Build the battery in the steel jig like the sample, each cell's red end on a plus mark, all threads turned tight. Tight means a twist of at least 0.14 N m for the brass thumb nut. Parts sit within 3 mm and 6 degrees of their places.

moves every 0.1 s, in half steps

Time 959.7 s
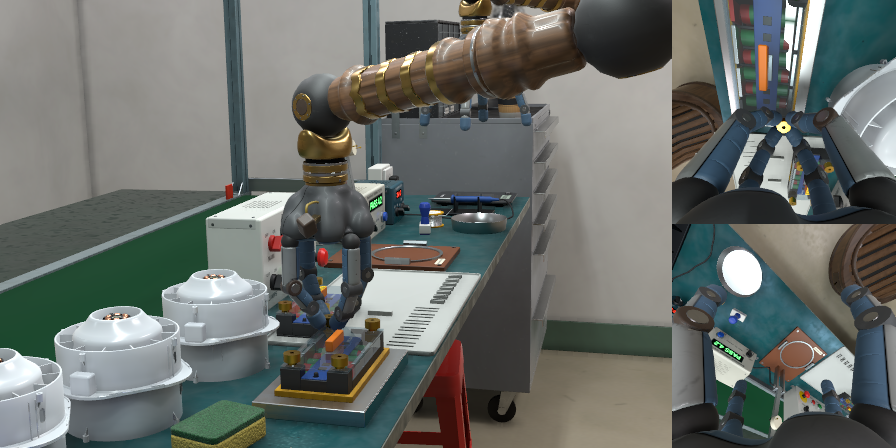C512 R573548744500600500468500405196t500390679i609500679m500609679r391500679e668489785 L493598549500600500411500454014t500517679i517500679m500483678r484500679e573505485

L503496499500592500500
L501496498500590500500t500490495i485504492m502511494r512502494e491488506
L501498498500590500500
L501498498500592500500
L503496499500590500500e495490504
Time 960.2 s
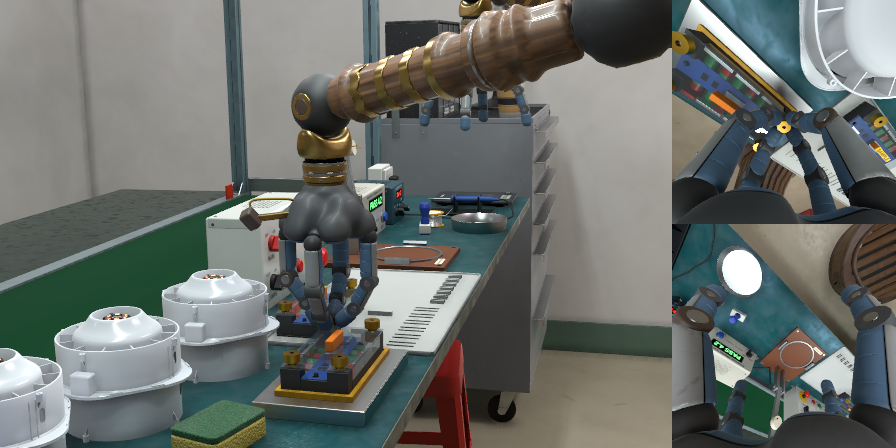C512 R573548744500600500468500405196t500390679i609500679m500609679r391500679e668489785 L493598549500600500405500532014t500517679i517500679m500483678r483500679e572503485

L503498499500560500500
L501498498500522500500
hold
hold
L503496499500496500500t500494497i491502495m502506497r508501496
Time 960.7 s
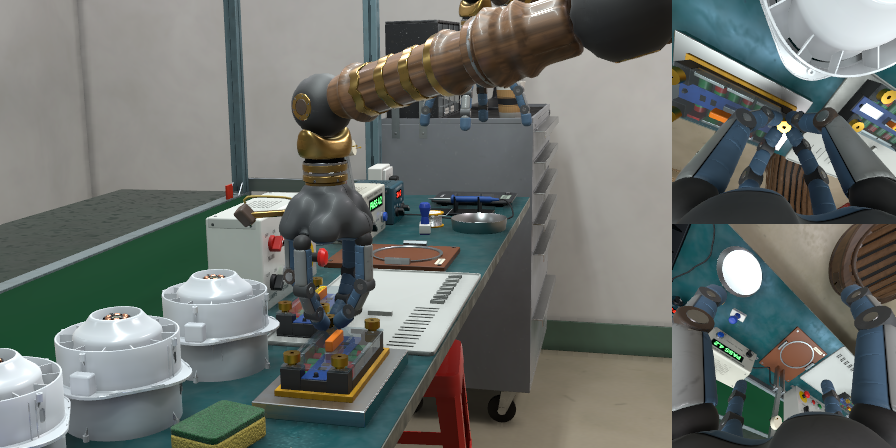C512 R573548744500600500468500405196t500390679i609500679m500609679r391500679e668489785 L493598549500600500417500556014t500517679i517500679m500483678r483500679e572501485

L503496499500486500500t500499499i498500499m500501499r501500499
L501496498500454500500t500501500i501500500m500499500r499500500
L501496498500422500500t500501500i501500500m500498500r498500500e498504503
L503498499500408500500t500502500i502500500m500498500r498501500
L502498501500406500500t500502500i503500500m500498500
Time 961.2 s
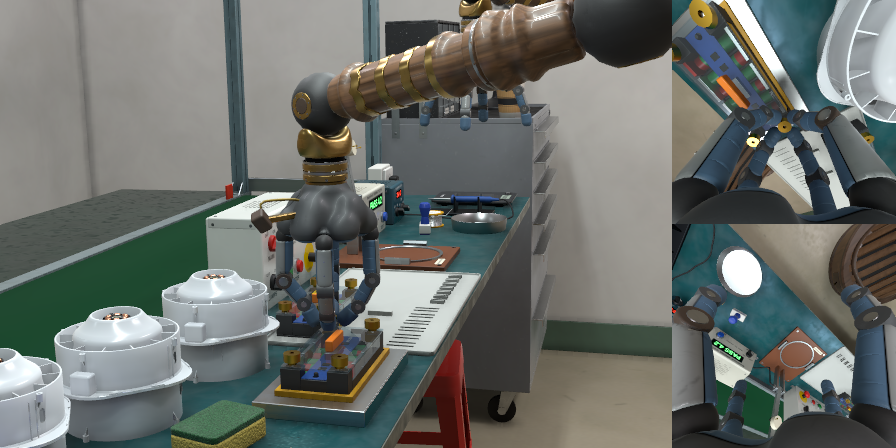C512 R573548744500600500468500405196t500390679i609500679m500609679r391500679e668489785 L493598549500600500400500507020t500520680i519501680m500481679r480500680e573503485

L502498501500406500500t500506499i506500500m500494500r494501499e496512507
L503500499500408500500t500505499
L502498501500408500500t500503499r496500499
L502498501500406500500r499500500e496512507
L503498499498406499500i500499499
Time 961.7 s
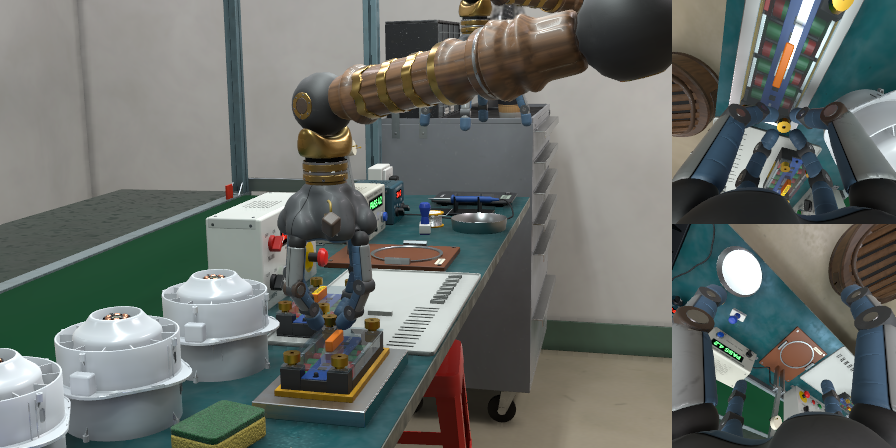C512 R573548744500600500468500405196t500390679i609500679m500609679r391500679e668489785 L493598549500600500441500419030t500525678i525501680m500475679r475501679e574506484

L503498499498406499500
L502498501500406500500e498516506
L502498501500406500500
L503498499500408500500
L503500499500408500500e498516506
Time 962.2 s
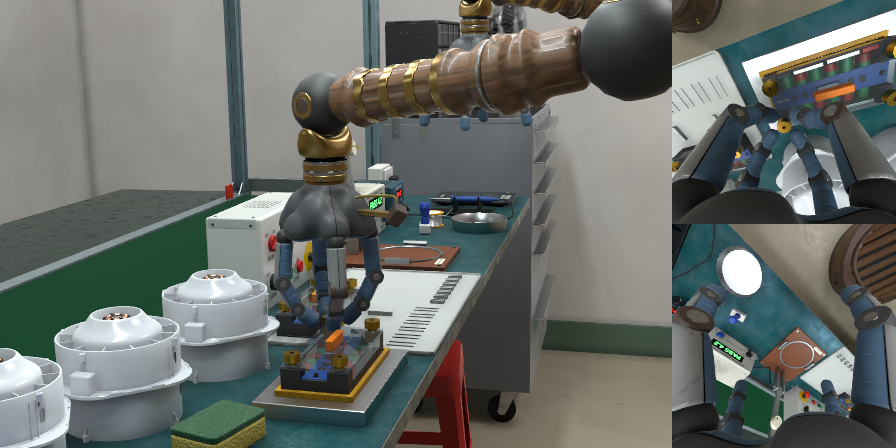C512 R573548744500600500468500405196t500390679i609500679m500609679r391500679e668489785 L494598549500600500527500404030t500525678i524500679m500475679r475501679e575511485

L502498501500406500500
L502498501500406500500
L503500499500406500500e501520506
L501498498500406500500
L500496500500408500500e500518507
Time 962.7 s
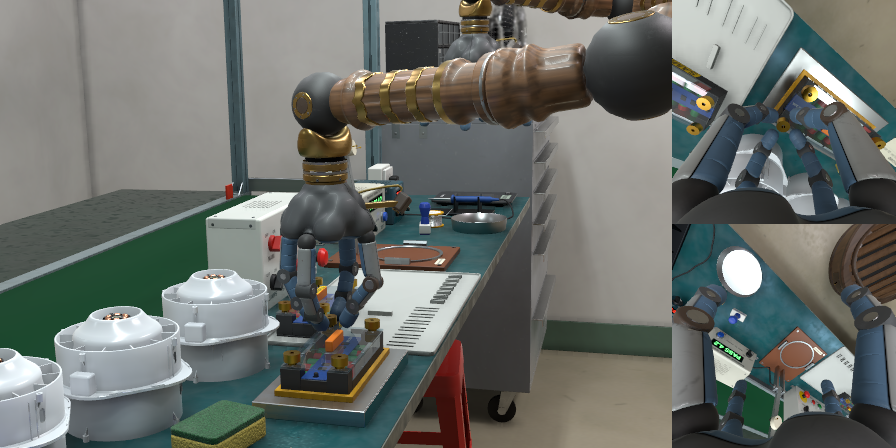C512 R573548744500600500468500405196t500390679i609500679m500609679r391500679e668489785 L493598549500600500593500463030t500525678i524500679m500475679r475501679e576516485

L502500501500408500500
L502498501500406500500e499520509
L503498499500406500500
L503498499500406500500e502522508
L502498501500406500500
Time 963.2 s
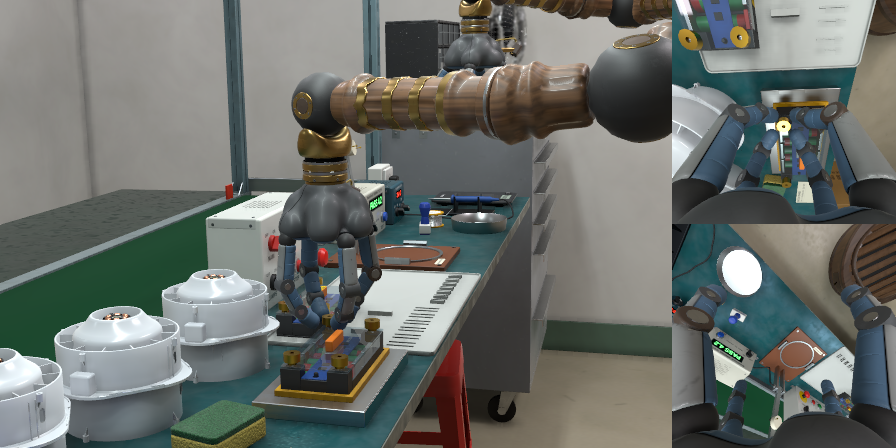C512 R573548744500600500468500405196t500390679i609500679m500609679r391500679e668489785 L493598549500600500586500551030t500525678i524500679m500475679r475501679e577522486

L502498501500408500500
L502500501500408500500e500524512
L503500499500406500500
L503498499500406500500e501526513
L503498499500406500500
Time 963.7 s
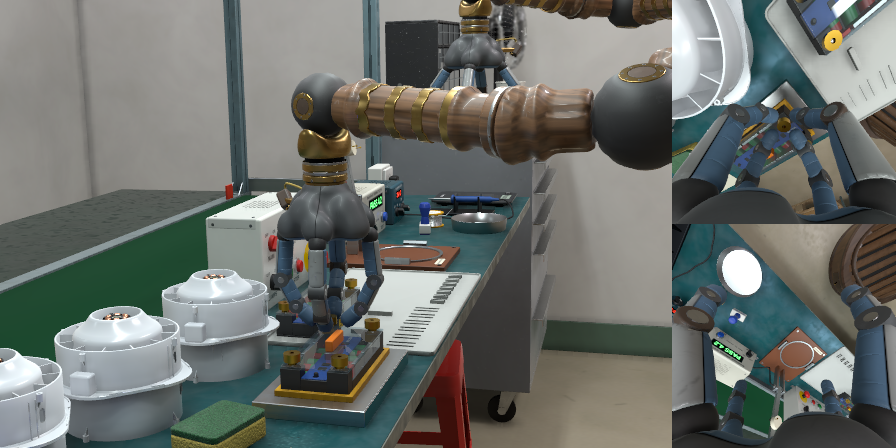C512 R573548744500600500468500405196t500390679i609500679m500609679r391500679e668489785 L493598549500600501521499598030t500525678i524500679m500475679r475501679e579529488

L502498501499404502500e501530517
L502498501497402501500
L503498499498402499500e500528519
L503500499500416500500
L503498499500454500500
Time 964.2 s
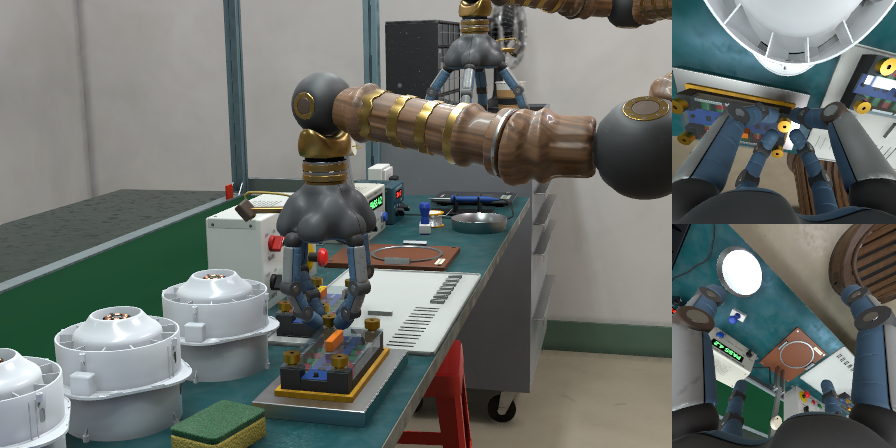C512 R573548744500600500468500405196t500390679i609500679m500609679r391500679e668489785 L493598549500600500433500574030t500525678i524500679m500475679r475501679e581538492

L502498501500486500500
L500498500
hold
Lt500497500i497500500m500503500r504499500
L503498499500502500500t500496500i496500500m500504500
L503498499500504500500t500496500i496500500m500505500r505500500
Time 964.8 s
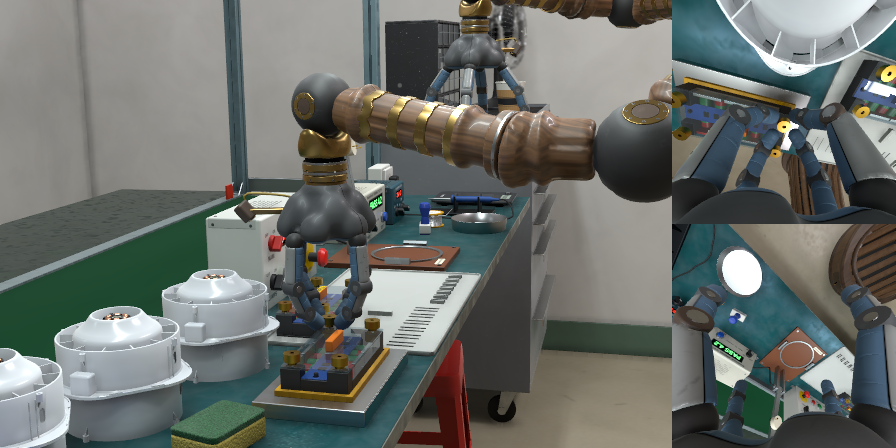C512 R573548744500600500468500405196t500390679i609500679m500609679r391500679e668489785 L493598549500600500432500573026t500523678i522500679m500477679r478500679e581539492

L503498499500506500500t500496500i495500500m500505500r505500500
L503498499499512502500t500496500i495500500m500505500r505500500
L500498500499522502500t500496500i495500500m500505500r505500500e493484496
L500498500500538500500t500501500i501500500m500505500r501500500
L503498499500566500500t500498498i495501497m500505497r505500497
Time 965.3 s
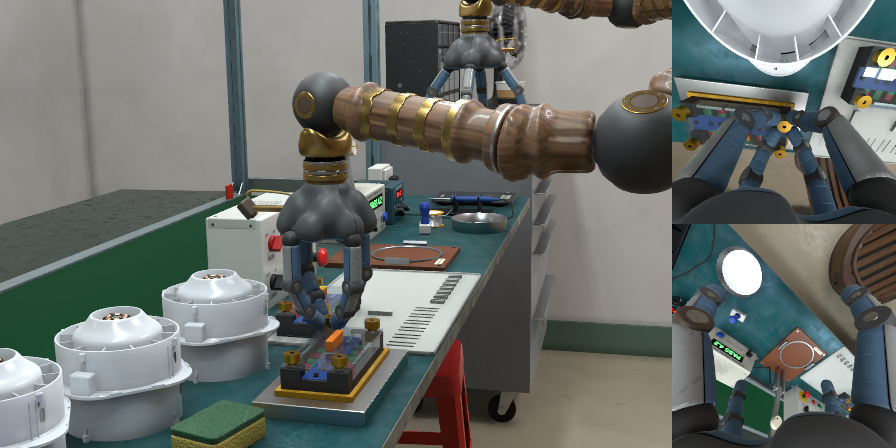C512 R573548744500600500468500405196t500390679i609500679m500609679r391500679e668489785 L493598549500600500447500585018t500519679i519499680m500482680r481500680e580536491

L503500499500588500500t500494496i490501494m500509494r511500493e491472492
L502498501500596500500t500490495i485501492m500513492r514500492
L502496501501596498500m501512493e488468493
L502496501503596499500t500492496
L503496499502596501500i487501493e490470494
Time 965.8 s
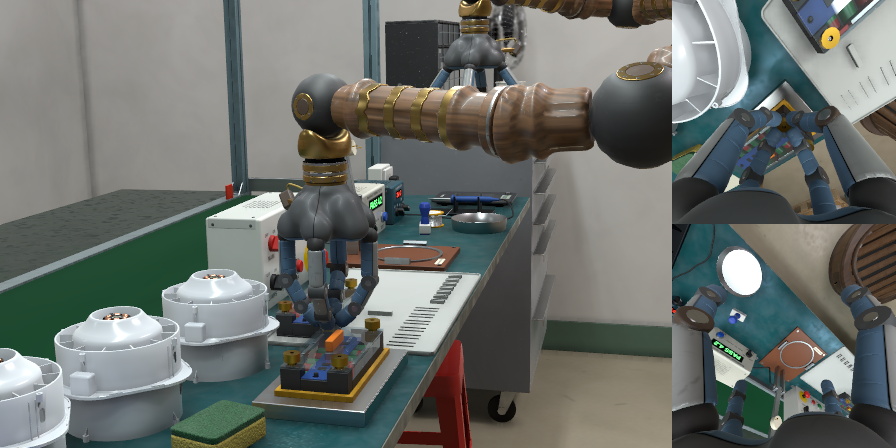C512 R572548744500600500468500405196t500390679i609500679m500609679r391500679e668489785 L493598549500600500534500594014t500518678i517499678m499484678r483501678e578528488

L503496499500596500500r513499493
L502496501500596500500e487470499
L502496501500596500500
L503496499500596500500
L503496499500596500500e490476501
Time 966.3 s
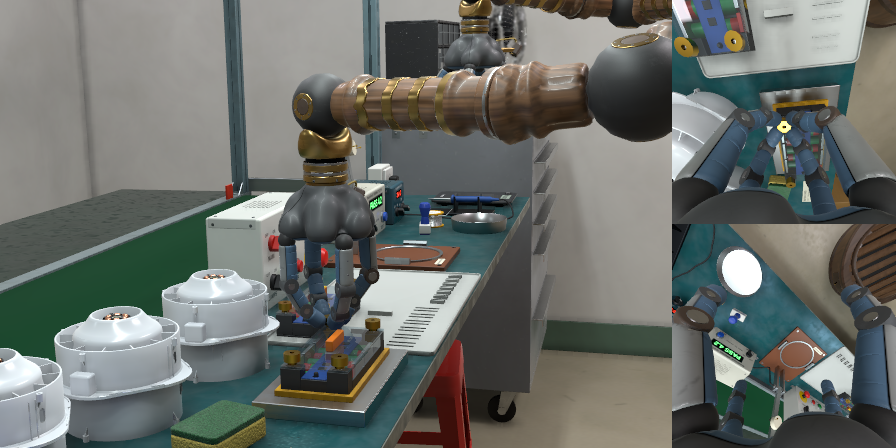C512 R572548744500600500468500405196t500390679i609500679m500609679r391500679e668489785 L493598549500600500596500529014t500518678i517499678m499484678r484500678e577521486

L503496499500596500500
L503496499500594500500e490476501
L503498499500592500500
L503496499500592500500e488480504
L503496499500592500500
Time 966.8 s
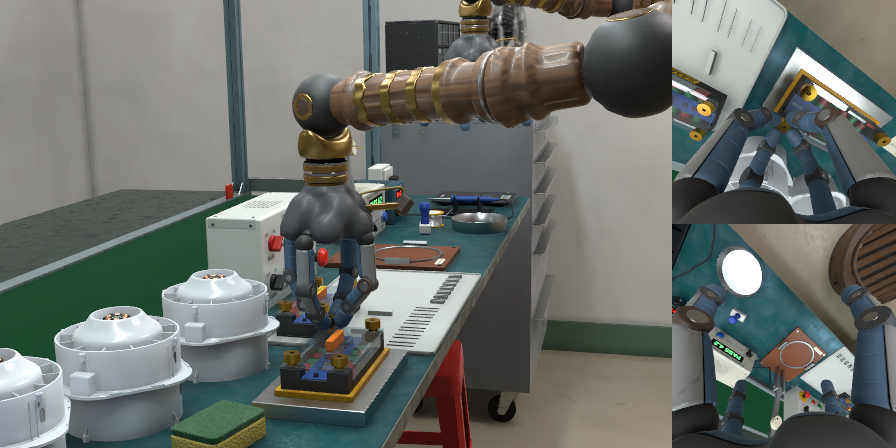C512 R573548744500600500468500405196t500390679i609500679m500609679r391500679e668489785 L493598549500600500586500449014t500517678i517498678m499483678r483500678e575514485

L503496499500590500500e491480504
L503496499500590500500i487502493m503512493r513498493
L503496499500592500500
L501496498500592500500e491480504
L501496498500592500500
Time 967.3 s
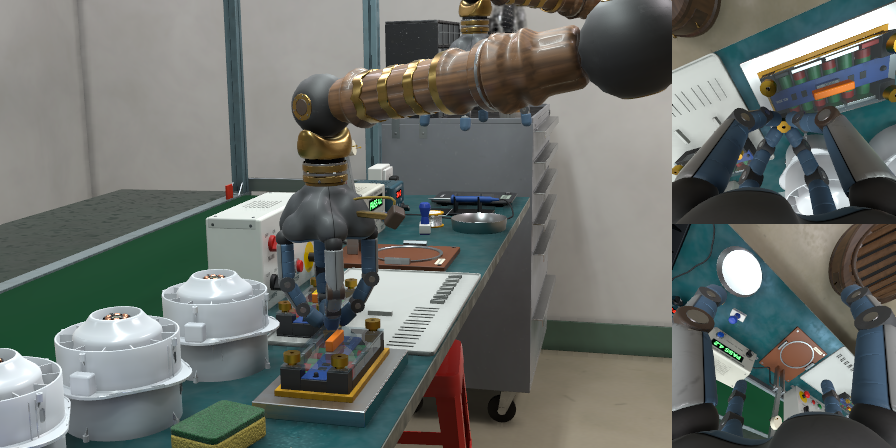C512 R573548744500600500468500405196t500390679i609500679m500609679r391500679e668489785 L493598549500600500515500401014t500517678i517499678m500483678r483500678e574509485

L503496499500592500500
L503496499499590502500e492486505
L501496498499590502500
L501496498500592500500e492486505
L503498499500592500500
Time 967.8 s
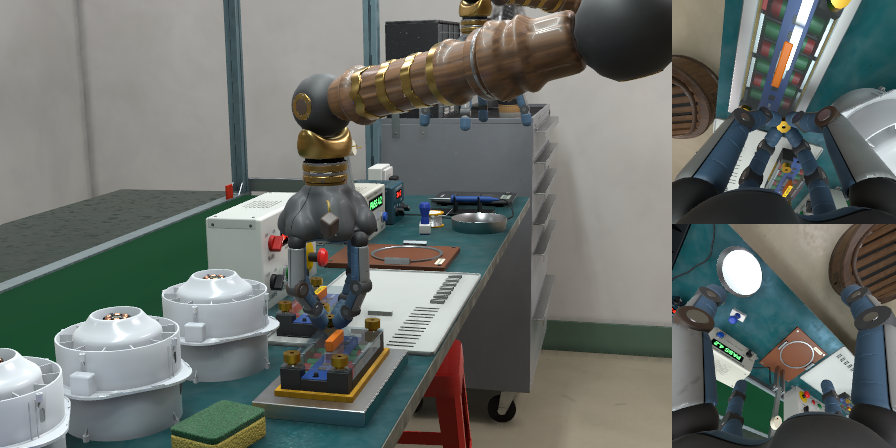C512 R573548744500600500468500405196t500390679i609500679m500609679r391500679e668489785 L493598549500600500426500433014t500517678i517499678m500483678r484499678e573505485

L503496499500592500500e496488502
L502496497500592500500
L501496498500590500500e495490504
L501498498500590500500i487501493m502511494r513500493
L501498498500592500500e495488504
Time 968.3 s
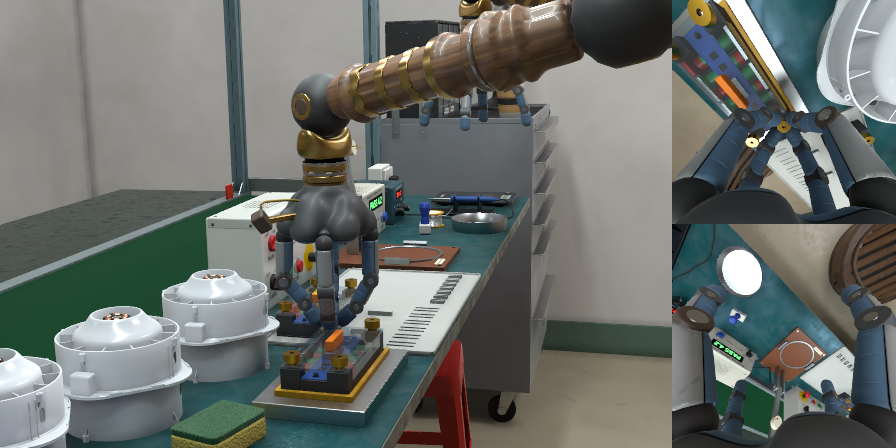C512 R573548744500600500468500405196t500390679i609500679m500609679r391500679e668489785 L493598549500600500401500515014t500517678i517499678m500483678r483500678e572503485

L503496499502590501500
L503496499500560500500
L501498498500522500500
L501496498
hold
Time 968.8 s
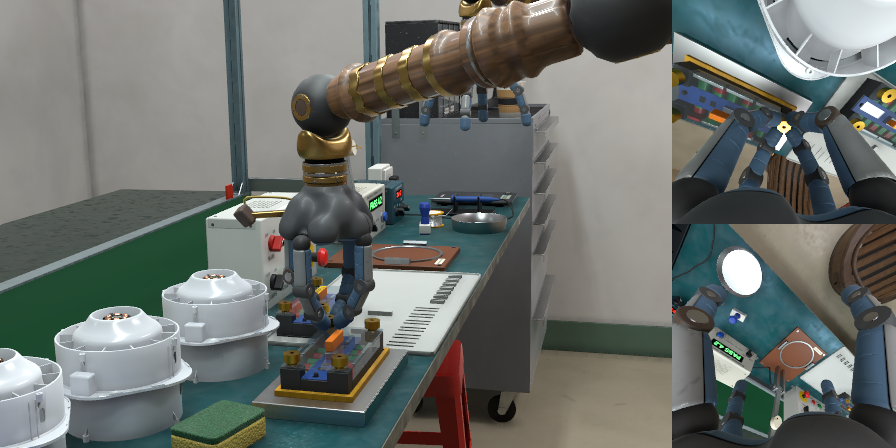C512 R573548744500600500468500405196t500390679i609500679m500609679r391500679e668489785 L493598549500600500418500557014t500517678i517499678m500483678r483500678e572501485

Lt500494497i488500494m501509496r511499495
L501496498500496500500t500497499i495500498m501504498r504500498
L503496499500490500500t500501500i501500500m500499500r500500499
L503496499499462502500i501500500r499500500e494498506
L501496498499428502500t500502499i502500499m500498499r499500499
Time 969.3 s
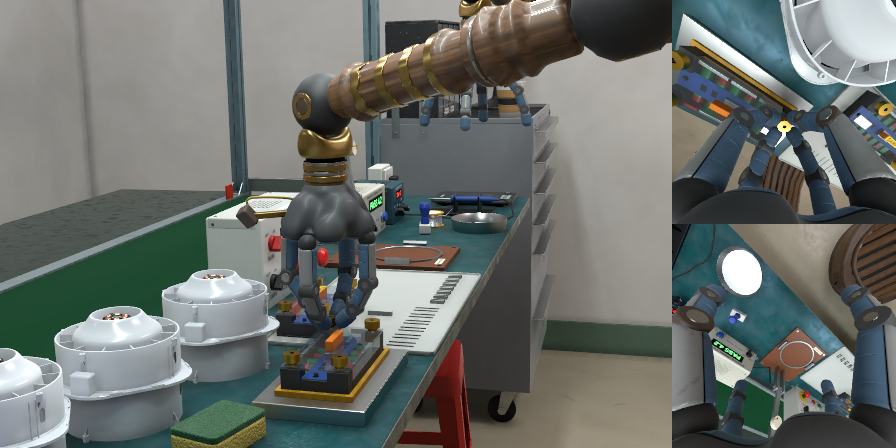C512 R573548744500600500468500405196t500390679i609500679m500609679r391500679e668489785 L493598549500600500407500538018t500520678i519499679m500482679r481499679e572501485

L502496501500410500500t500502499i502500499m500498499r498500499
L502498501500406500500t500504500i504500500m500496500r497501499e496512507
L503498499500406500500t500503500r497501499
L503500499500406500500t500501500r498501500e501512503
L502500501500406500500t500501500i502500500m500498500r497500500
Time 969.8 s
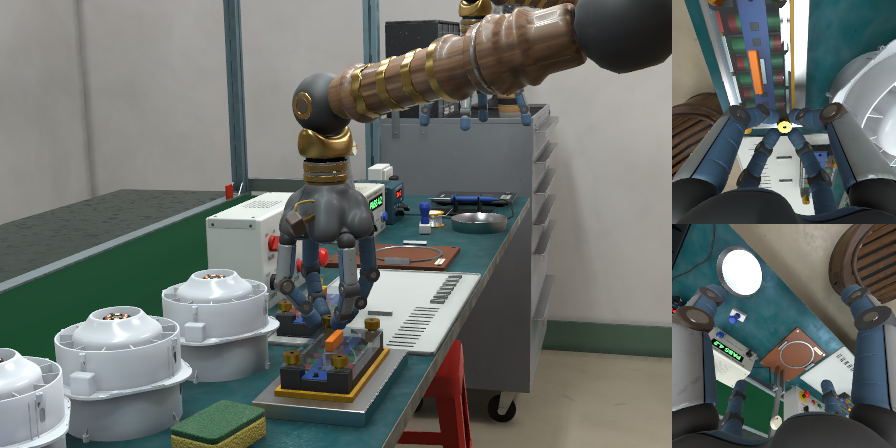C512 R572548744500600500468500405196t500390679i609500679m500609679r391500679e668489785 L493598549500600500414500450026t500523678i523499679m500478678r478500678e573504484

L502498501500406500500t500501501m500498500r498500501e500514504
L503498499500406500500i502501500r498500501
L503498499500406500500e500516504
L502500501500406500500
L502498501500406500500e498516506
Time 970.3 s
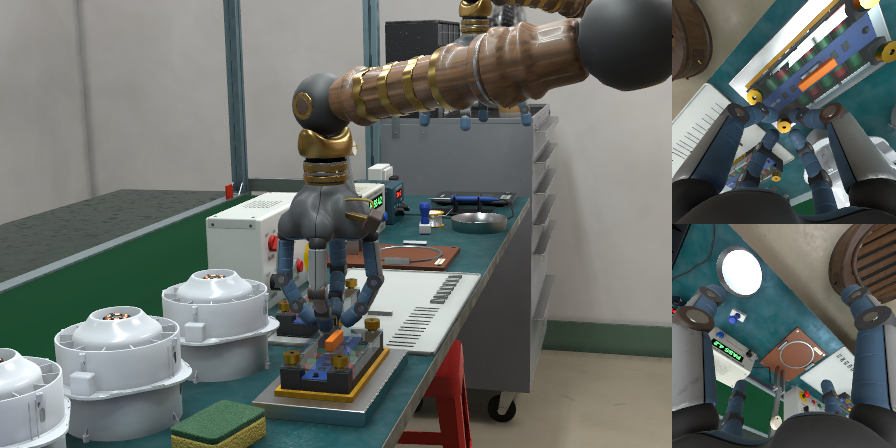C512 R573548744500600500468500405196t500390679i609500679m500609679r391500679e668489785 L493598549500600500487500401029t500524679i525500679m500476678r476500679e574508485

L503498499500406500500
L503498499500408500500e498514506
L502498501500408500500
L500496500500406500500e497516508
L503498499500406500500
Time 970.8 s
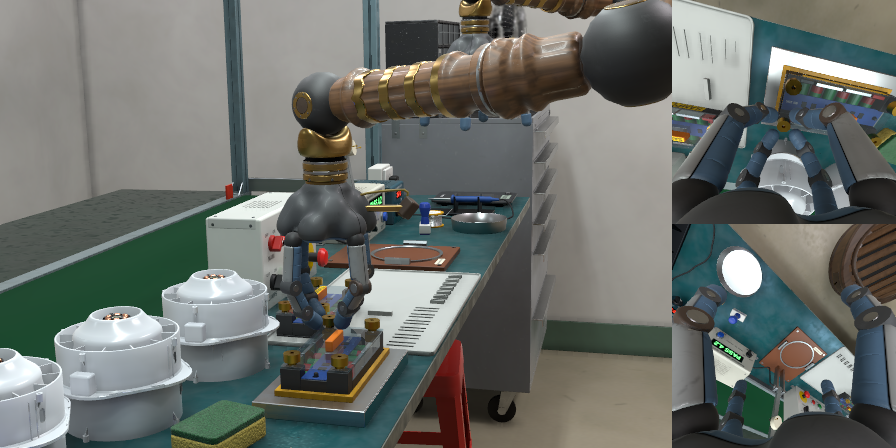C512 R573548744500600500468500405196t500390679i609500679m500609679r391500679e668489785 L493598549500600500571500429029t500524679i525500679m500476678r476500679e575512485

L503500499500406500500e497518508
L502500501500406500500
L502496501500406500500
L503498499500406500500e500520507
L500498500500408500500
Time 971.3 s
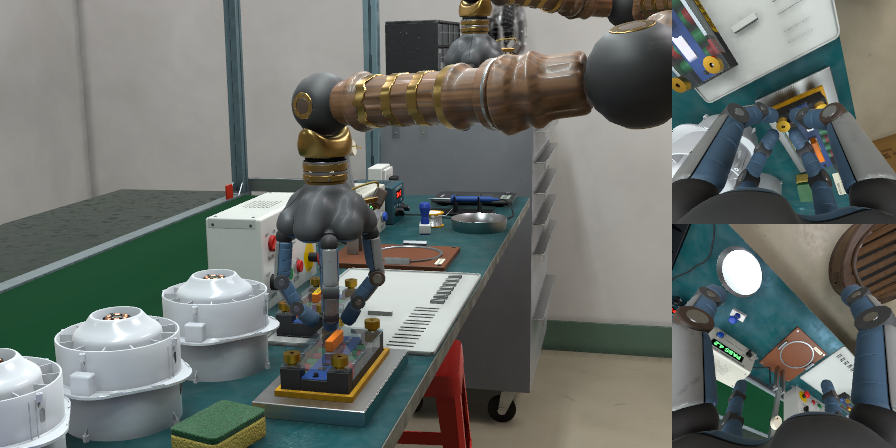C512 R573548744500600500468500405196t500390679i609500679m500609679r391500679e668489785 L493598549500600500600500504029t500524679i525500679m500476678r476500679e576518485

L502498501500408500500e501522510
L504500500500406500500
L503498499499406502500e502524508
L502498501500406500500
L500498500500406500500e500522512
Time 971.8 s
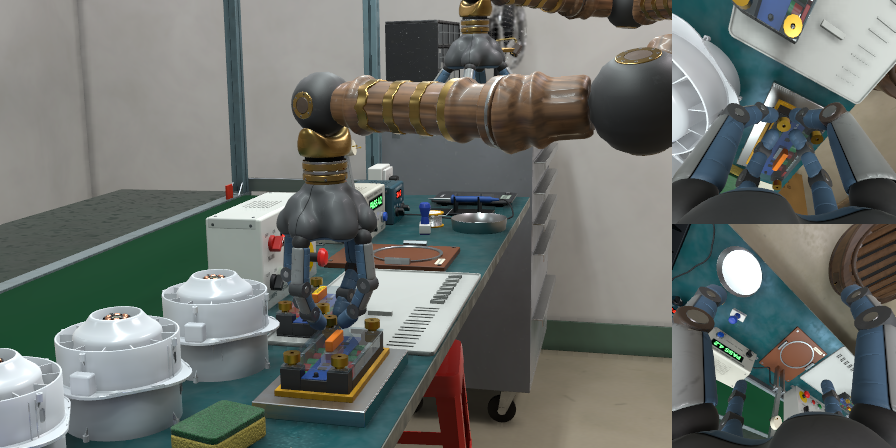C512 R573548744500600500468500405196t500390679i609500679m500609679r391500679e668489785 L493598549500600500550500587029t500524679i525500679m500476678r476500679e578525487

L503500499500406500500
L503498499499408502500
L503498499500408500500e503528514
L502498501500406500500
L502498501500404500500e501528517
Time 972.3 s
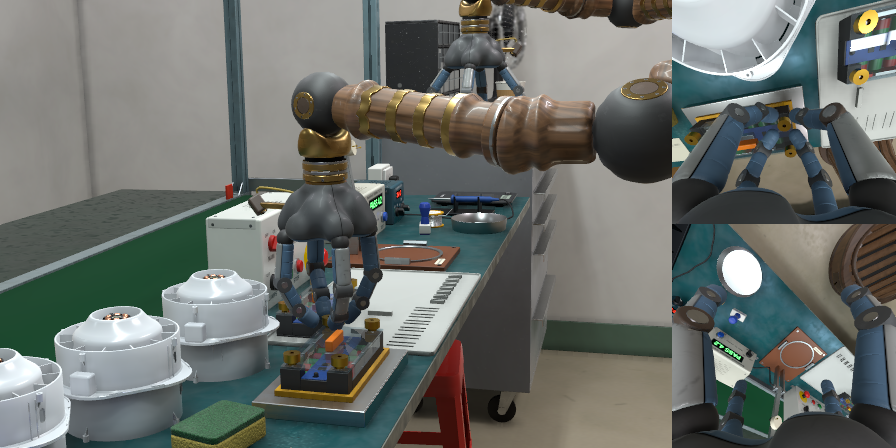C512 R573548744500600500468500405196t500390679i609500679m500609679r391500679e668489785 L493598549500600501462499593029t500524679i525500679m500476678r476500679e580533490

L502500501499408502500
L503498499499440502500
L503498499500478500500
hold
hold
Lt500498500i498500500m500501500r502500500
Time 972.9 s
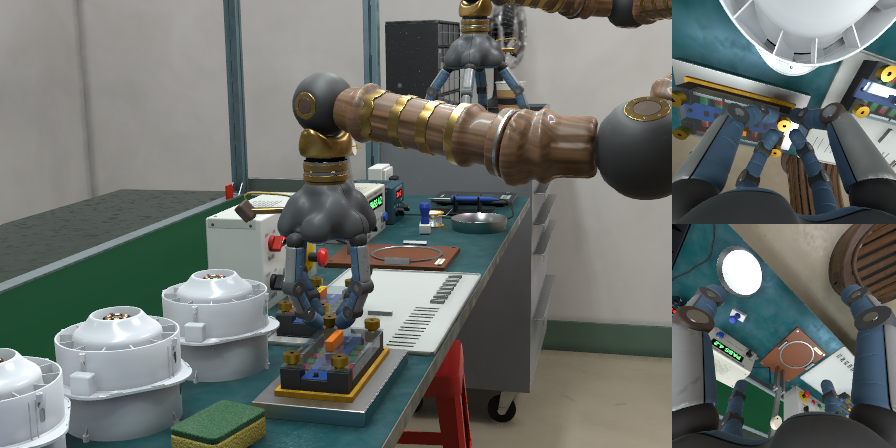C512 R573548744500600500468500405196t500390679i609500679m500609679r391500679e668489785 L493598549500600501431500573029t500524679i525500679m500476678r476500679e581538492

L502498501500504500500t500495500i496500500m500504500r505500500
L502498501500506500500t500495500i496500500
L503498499500510500500t500495500i495500500m500504500r505500500
L503498499500520500500t500495500i495500500m500505500r505500500e492486497
L501500498500534500500t500500499i495500500r505500500
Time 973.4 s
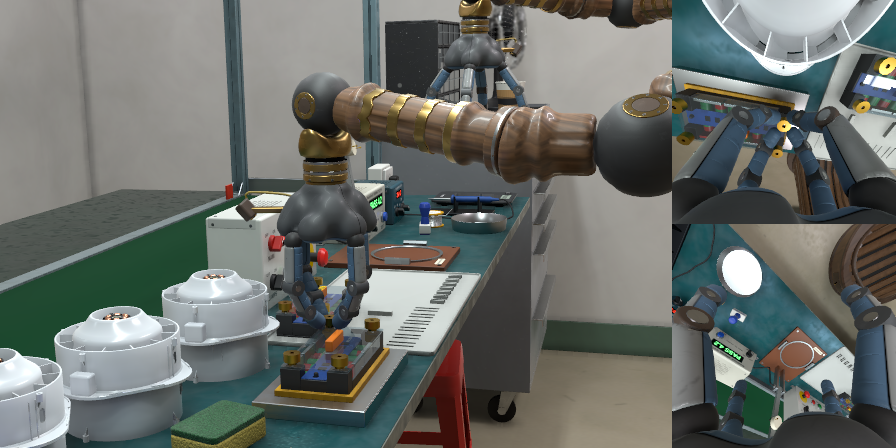C512 R573548744500600500468500405196t500390679i609500679m500609679r391500679e668489785 L493598549500600501436500577020t500519679i520500679m500480679r481500679e580536491

L503500499500562500500t500501499i500500499m500505500r501500500
L503500499500586500500t500495498i496500498m500504498r505500497e489468491
L502500501500594500500t500491497i491501495m501508495r510499494
L500498500500596500500t500488495i485501492m501512492r514500492
L503496499502596501500m501512493e490472494
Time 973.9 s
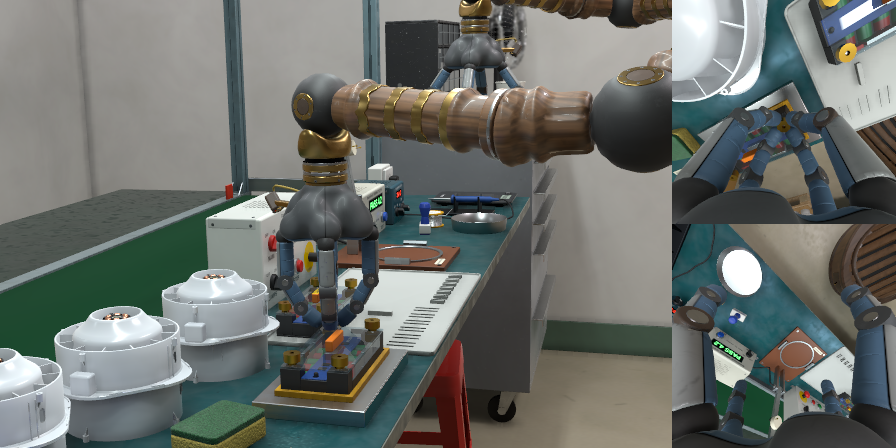C512 R573548744500600500468500405196t500390679i609500679m500609679r391500679e668489785 L493598549500600500503500600015t500517679i518499678m499483679r483500679e579529489

L503496499502596501500i487501493
L503496499500596500500e489468495
L500496500500596500500
L500496500500596500500
L501496498500596500500e491474499
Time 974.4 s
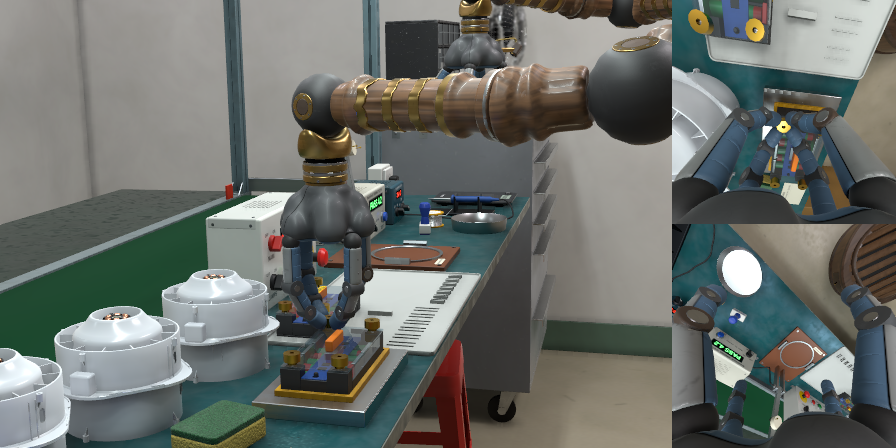C512 R573548744500600500468500405196t500390679i609500679m500609679r391500679e668489785 L493598549500600500587500549014t500517679i518499678m499483678r484500678e577522486

L503496499500594500500
L503496499500592500500e490476501
L503498499500592500500r512499493
L502496501500592500500e489478502
L502496501500592500500
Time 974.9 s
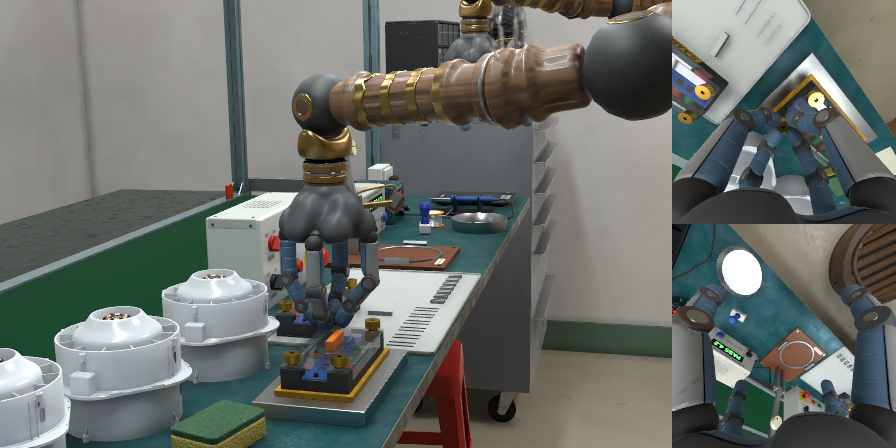C512 R573548744500600500468500405196t500390679i609500679m500609679r391500679e668489785 L493598549500600500592500462014t500517679i518498678m499483678r484500678e575515485

L502496501500592500500e491482504
L503496499502592501500
L503496499502592501500e491482504
L503496499500590500500
L503496499499590502500
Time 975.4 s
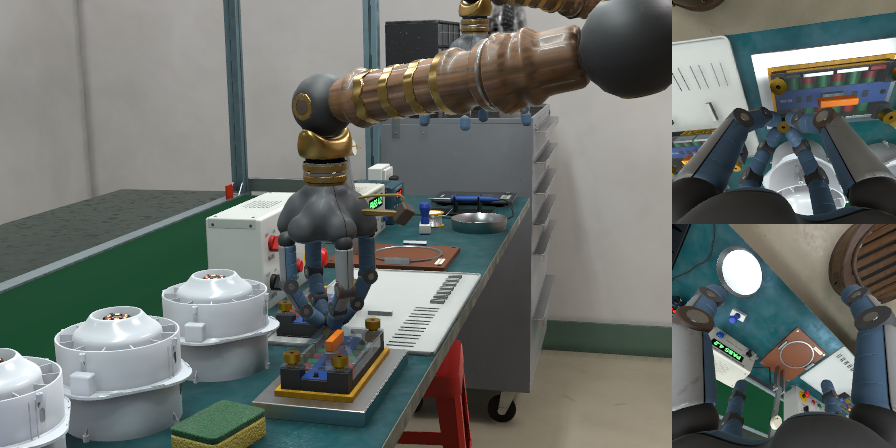C512 R573548744500600500468500405196t500390679i609500679m500609679r391500679e668489785 L493598549500600500528500404014t500516679i517498678m499483678r483500678e574510485

L503496499500592500500e493484503
L503496499500592500500
L503496499500592500500e492486505
L503496499500592500500t500490495i488502494r512499494
L503496499500592500500e491488506
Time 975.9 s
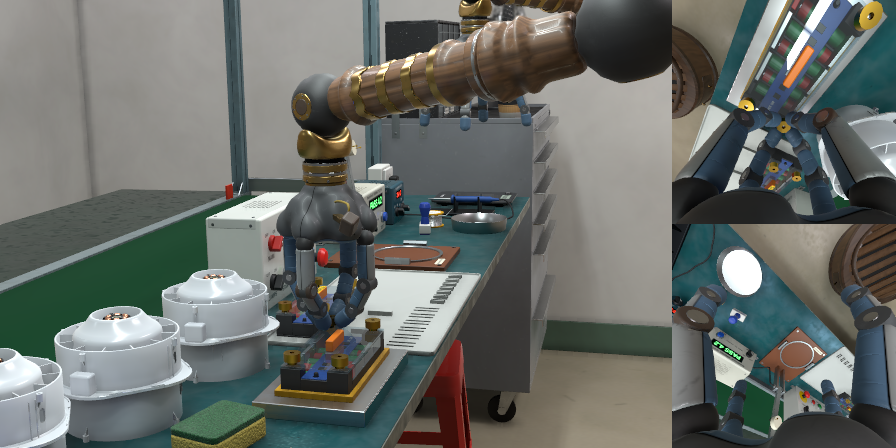C512 R573548744500600500468500405196t500390679i609500679m500609679r391500679e668489785 L493598549500600500443500418014t500516679i517498678m499483678r483500678e573506485

L503496499500590500500
L503496499499590502500e491488506
L503496499500592500500
L503496499500592500500e495490504
L503498499502592501500t500489494m502512494
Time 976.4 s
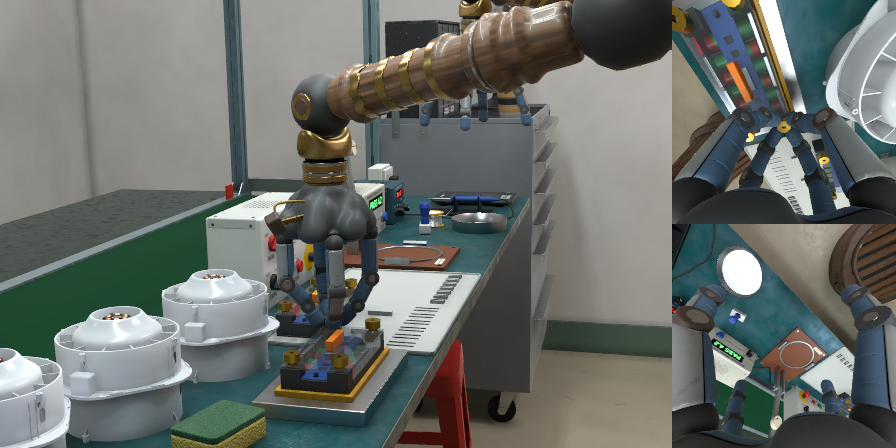C512 R573548744500600500468500405196t500390679i609500679m500609679r391500679e668489785 L493598549500600500401500484014t500516679i517498678m499483678r483500679e572503485

L503496499500592500500e495490504
L501496498500592500500
L501498498500570500500
L503496499500532500500e494494506
hold
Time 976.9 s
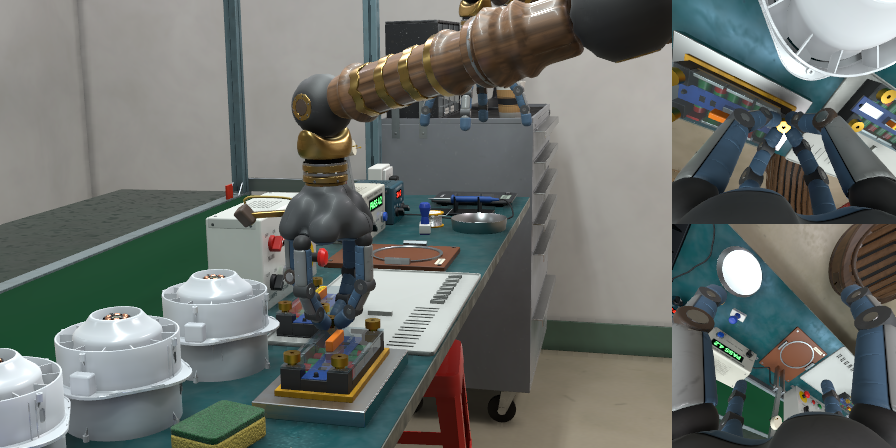C512 R573548744500600500468500405196t500390679i609500679m500609679r391500679e668489785 L493598549500600500417500556014t500516679i517498678m499483679r483499679e572501485

hold
L501498498
Lt500493496i493501496m501507496r507499496
L501496498499494502500t500499499i499500499m500501499r501500499
L501496498499478502500t500501500i501500500m500499500r499500500
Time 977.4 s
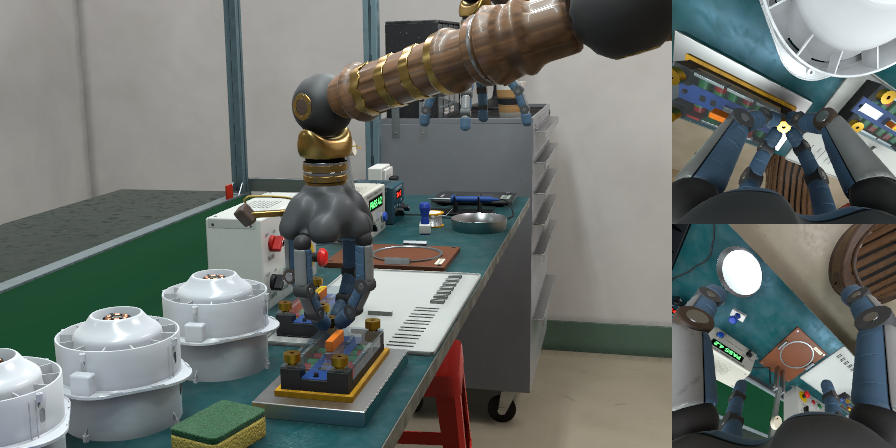C512 R573548744500600500468500405196t500390679i609500679m500609679r391500679e668489785 L493598549500600500416500554016t500517679i518498678m499481679r482499679e572500485

L503498499500444500500t500501500i502500500m500499500r499500500
L503498499500416500500t500502500i502500500m500498500r499500500e497510505
L503498499500406500500t500502500i502500500m500497500r498500500
L503498499500406500500t500506499i506500500m500494500r494501499e497510505
L503498499500406500500i504501500m501496500r494501499
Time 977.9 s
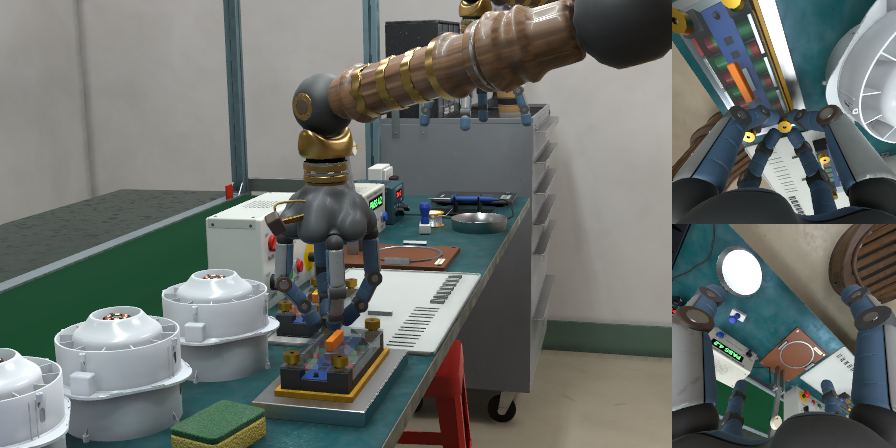C512 R573548744500600500468500405196t500390679i609500679m500609679r391500679e668489785 L493598549500600500403500476026t500523679i522498678m499477679r478499679e573503485

L502498501500406500500i503501500r496501500e496512507
L502500501500406500500t500501500
L502498501500406500500e500516504
L503498499500406500500
L503498499500406500500e496510507
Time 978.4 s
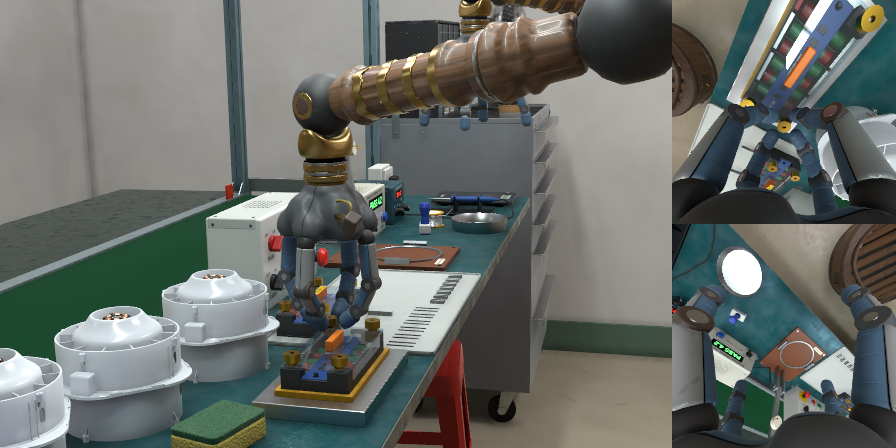C512 R573548744500600500468500405196t500390679i609500679m500609679r391500679e668489785 L493598549500600500452500412030t500525679i524499678m500476679r475500679e574507484

L502498501500406500500
L500498500500408500500
L503500499500408500500e498518506
L503498499500406500500
L502498501500406500500e498516506
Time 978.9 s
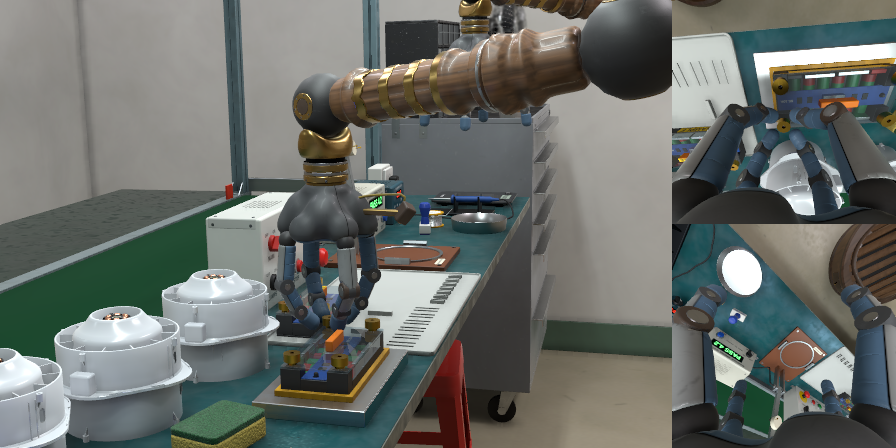C512 R573548744500600500468500405196t500390679i609500679m500609679r391500679e668489785 L493598549500600500548500413030t500525679i524499678m500476679r475500679e575511485

L502498501500406500500
L502496501500406500500e500520507
L503498499500406500500
L501500498500406500500e500520507
L502500501500406500500
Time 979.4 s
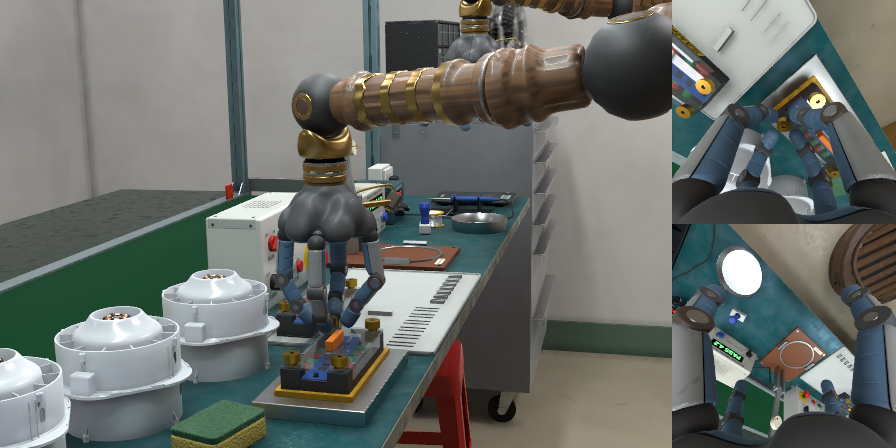C512 R573548744500600500468500405196t500390679i609500679m500609679r391500679e668489785 L493598549500600500599500485030t500525679i524499678m500476679r475500679e576516485

L502498501500408500500e499520509
L503498499500408500500
L503498499500406500500e502522508
L502498501500406500500
L500496500499406502500e501524510
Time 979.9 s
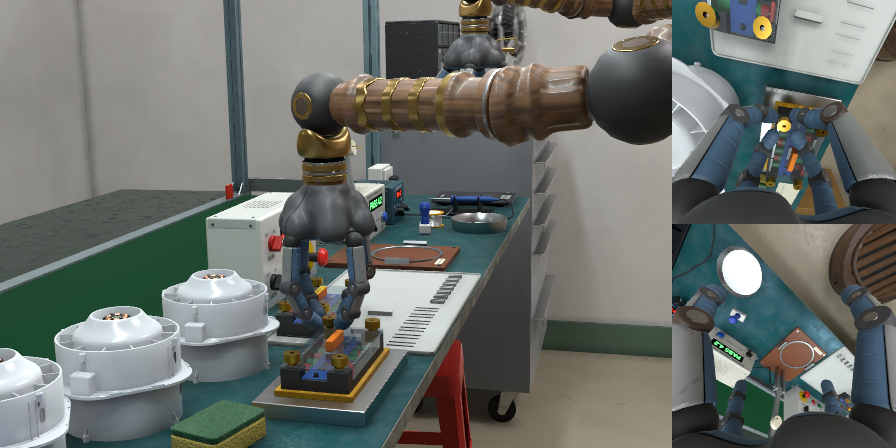C512 R573548744500600500468500405196t500390679i609500679m500609679r391500679e668489785 L493598549500600500572500569030t500525679i524499678m500476679r475500679e577522486

L503500499500406500500
L503498499500406500500e502526511
L504498500500406500500
L502498501499408502500e501524513
L502500501500408500500
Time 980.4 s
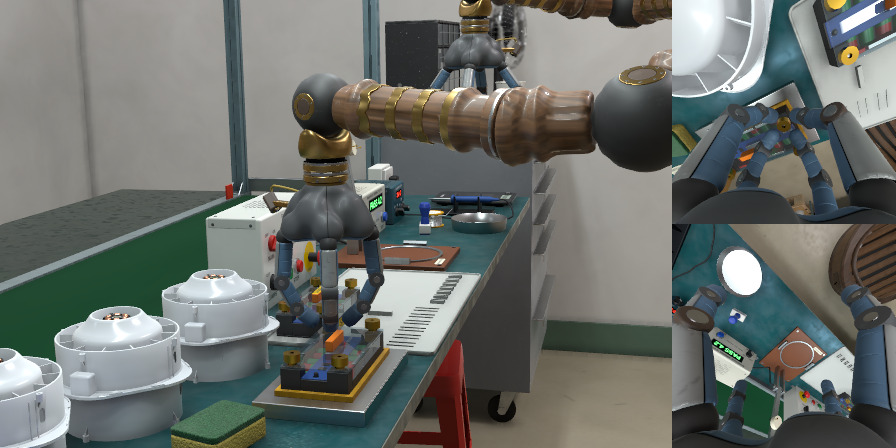C512 R573548744500600500468500405196t500390679i609500679m500609679r391500679e668489785 L493598549500600500489500599030t500525679i524499678m500476679r475500679e579530488

L500498500500406500500e502528515
L503500499500402500500
L503498499499420502500e500522514
L503498502500462500500
L502498501500492500500
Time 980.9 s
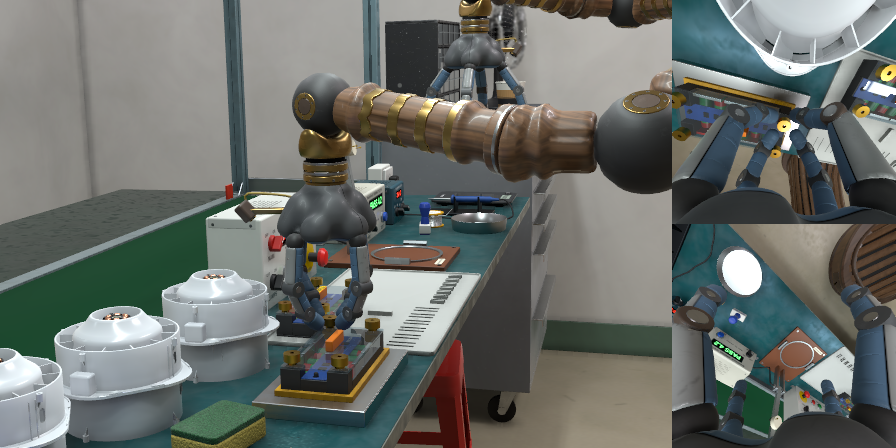C512 R573548744500600500468500405196t500390679i609500679m500609679r391500679e668489785 L493598549500600501432500573030t500525679i524499678m500476679r475500679e580536491

hold
hold
Lt500495500i496501500m500505500r505500500
L501496498500502500500
L501496498500506500500t500495500i496500500m500505500r505500500
L503498499500510500500t500495500i495500500m500506500r506500500
